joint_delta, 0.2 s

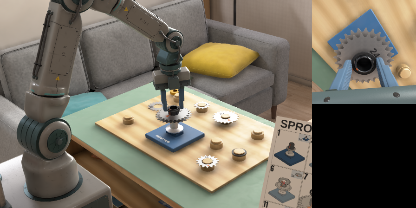R joints -8 17 -12 114 5 49 -67, 500 -19 129, 1 0 -100, 87 -50 1, 42. Torso joints 529. Base. Camera -430 -1121 850, 55 71 -44, 77 -64 -6

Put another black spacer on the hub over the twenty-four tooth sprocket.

R501506502504501490499490 B500500500
